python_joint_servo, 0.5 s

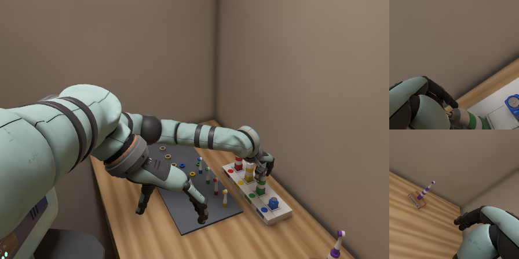R joints 135 39 -89 121 -116 93 -98, 342 33 1205, 0 0 -100, 100 0 0, 81, tips 13 -10 103, 18 89 104, 3 90 105. L joints 33 52 -22 77 51 -87 87, 554 481 901, 0 0 -100, -70 -72 0, 20, tips 13 -16 104, 13 -62 105, 6 -37 59. Torso joints 313. Base. Camera 422 -310 1586, -10 84 -54, 99 10 -2
right.servo_j([2.356, 0.689, -1.552, 2.107, -2.019, 1.618, -1.707])
right.gripper.move(0.081)
right.move_thumb(0.013, -0.010, 0.103)
right.move_index(0.018, 0.089, 0.104)
right.move_middle(0.003, 0.090, 0.105)
left.servo_j([0.574, 0.909, -0.384, 1.336, 0.886, -1.515, 1.521])
left.gripper.move(0.020)
left.move_thumb(0.013, -0.016, 0.104)
left.move_index(0.013, -0.062, 0.105)
left.move_middle(0.006, -0.037, 0.059)
torso.move(0.313)
base.move(0.000, 0.000, 0.000)

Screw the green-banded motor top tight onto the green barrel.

right.servo_j([2.356, 0.688, -1.552, 2.107, -2.019, 1.619, -1.706])
left.servo_j([0.873, 0.580, -0.206, 0.815, 0.759, -2.173, 2.487])
left.gripper.move(0.014)
left.move_thumb(0.013, -0.022, 0.104)
left.move_index(0.013, -0.058, 0.105)
left.move_middle(0.006, -0.037, 0.062)
